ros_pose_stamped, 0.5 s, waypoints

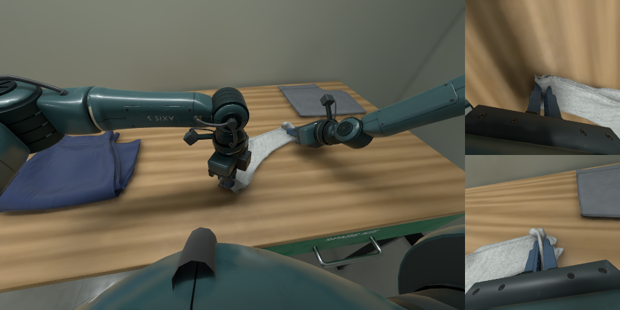R 551 -284 818, 80 26 -54, 31 -95 -1, 7. L 378 -47 816, 1 0 -100, 83 -56 1, 8. Base. Head -9 46. Camera 108 -12 1189, 69 -11 -72, -15 -99 0
right_pose: {position: {x: 0.5507, y: -0.2836, z: 0.8181}, orientation: {x: -0.868, y: -0.134, z: -0.472, w: 0.079}}
right_gripper: {position: 0.0069}
left_pose: {position: {x: 0.3777, y: -0.0468, z: 0.8160}, orientation: {x: 0.882, y: 0.471, z: 0.005, w: 0.003}}
left_gripper: {position: 0.0078}
base: {forward: 0.0000, left: 0.0000, turn_left: 0.000}
head: {pan: -0.152, tilt: 0.799}

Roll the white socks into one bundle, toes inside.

right_pose: {position: {x: 0.5513, y: -0.2859, z: 0.8326}, orientation: {x: -0.870, y: -0.132, z: -0.469, w: 0.077}}
right_gripper: {position: 0.0074}
left_pose: {position: {x: 0.3781, y: -0.0458, z: 0.8306}, orientation: {x: 0.882, y: 0.471, z: 0.004, w: -0.002}}
left_gripper: {position: 0.0077}
base: {forward: 0.0000, left: -0.0001, turn_left: 0.000}
head: {pan: -0.151, tilt: 0.796}
